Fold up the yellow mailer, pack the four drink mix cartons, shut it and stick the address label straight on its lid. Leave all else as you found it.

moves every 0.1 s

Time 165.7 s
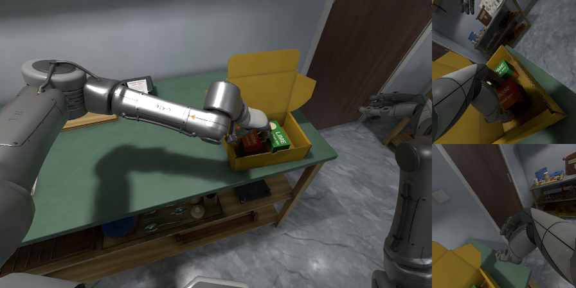C549 R599582355449548572582501557037t514524634i525577635m506578636r489578631e599633257 L529624363494597523402499478055t512486634i525416636m507415636r489415631e420560339

L500495499t500499500i500499500m500499499r500499500
L500493499t500501500i500498500m500498500r500498500
L499487499t499504500i500494500m500495500r500495500
L499479499t499506500i500493500m500493500r500493500
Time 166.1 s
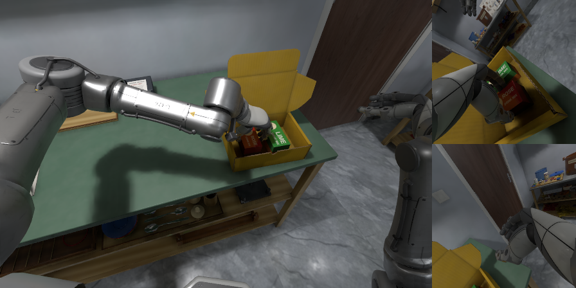C549 R599582355449548572582501557037t514524634i525577635m506578636r489578631e599633257 L529621363494597524402500478059t512488634i525413636m507412636r489412631e419558339

L493465498493495500500t500503500i500495500m499495500r500495500
L483449498484489501500t500499500i500499500m499499500r500499500
L470444497482486502500e483446495
L459448496484486503500e474451489
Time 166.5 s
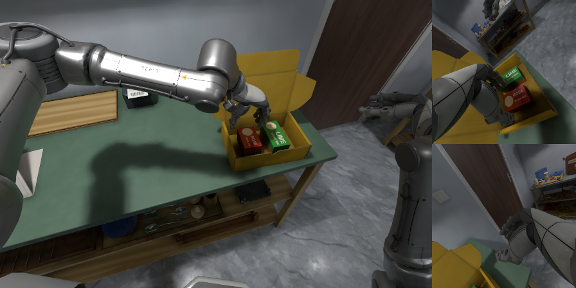C549 R599582355449548572582501557037t514524634i525577635m506578636r489578631e599633256 L524605362492599509405495469066t512491634i525408636m506408636r489408632e414541339

L449454496488487504500e466459483
L444460496491488504500e461466478
L441464497493489504500e459470474
L440467497494489504500
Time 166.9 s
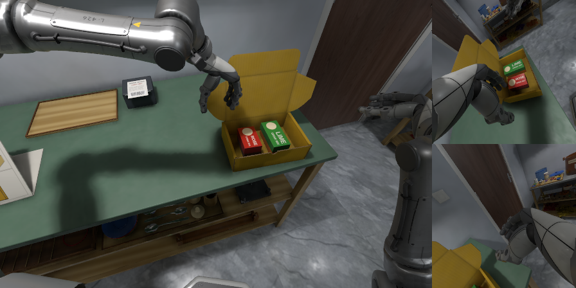C549 R599582355449548572582501557037t514524634i525577635m506578636r489578631e599633257 L499585359487599490414484452065t512490634i525409636m506409636r489408632e398526329

L439470497495489504500
L438472496496490504500
L436474497497490504500
L436475497498490504500e466485461
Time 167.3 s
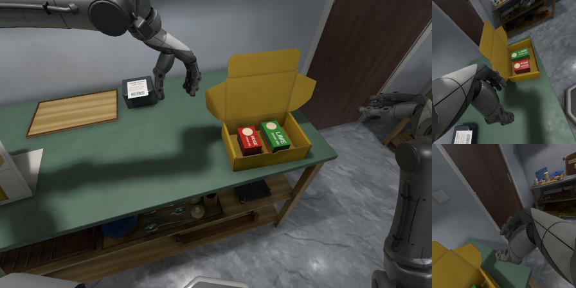C549 R599582355449548572582501557037t514524634i525577635m506578636r489578631e599633257 L473574358485597483423478440065t512490634i525409636m506409636r489408632e380518314

L436477497498490504500e469486460
L436478497499489504500
L435479497499489504500
L434481497500490504500
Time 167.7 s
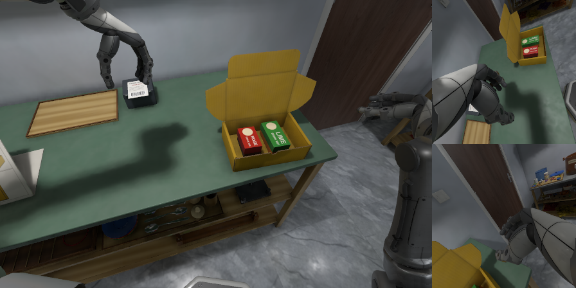C549 R599582355449548572582501557037t514524634i525577635m506578636r489578631e599634257 L446565357484597479435474429065t512490634i525409636m506409636r489408632e367514296

L434482497500490503500
L434483497500489503500
L433484497501488503500
L433486496502488503500
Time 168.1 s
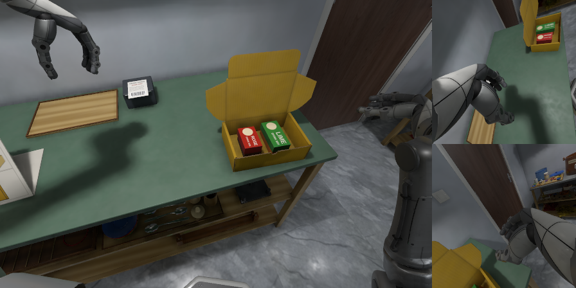C549 R599582355449548572582501557037t514524634i525577635m506578636r489578631e599634257 L418558356484596478447473419065t512490634i525409636m506409636r489408632e359514278

L433487496502488503500
L432488497502488502500
L432490497502487502500
L432492496502486502500
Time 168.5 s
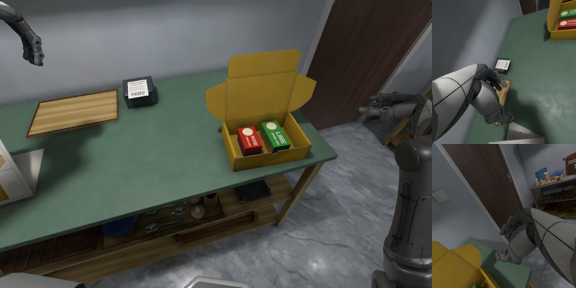C549 R599582355449548572582501557037t514524634i525577635m506578636r489578631e600634257 L389553355487597478464475410065t512490634i525409636m506409636r489408632e355514263

L432494495502485502500
L432496495502485502500
L432500495503483501500
L432504495503481500500e498504487
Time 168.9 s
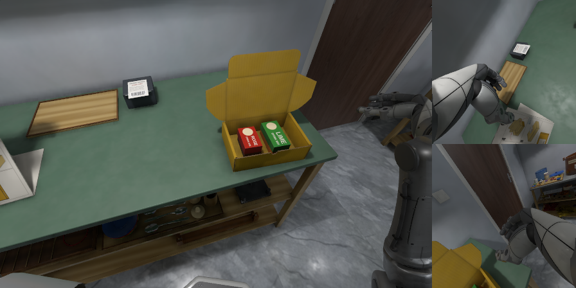C549 R599582355449548572582501557037t514524634i525577635m506578636r489578631e600634257 L361552353491597479485477404065t512490634i525409636m506409636r489408632e354514254

L434512494503477500500
L438520493503473499500
L453529492501472498500
L472533493500474497500
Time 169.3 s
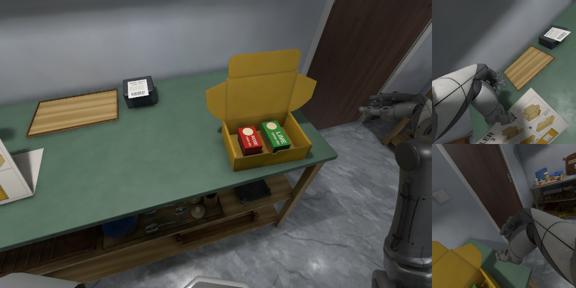C549 R599582355450548572582500557037t514524634i525577635m506578636r489578631e600633257 L336560351503598480520480404065t512490634i525409636m506409636r489408632e354515250

L488525495500482498500
hold
L500501498
hold
